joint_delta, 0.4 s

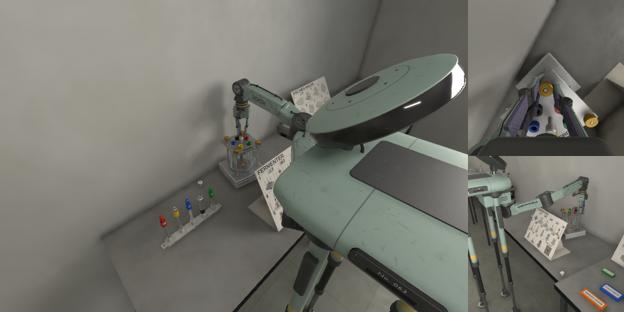R joints 59 109 -86 63 106 -102 62, 782 -265 232, 0 0 -100, -82 -57 0, 24. Torso joints 614. Base. Camera 19 437 862, 61 -50 -61, -66 -75 -4

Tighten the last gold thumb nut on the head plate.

R499524461496539522998487 B500500500
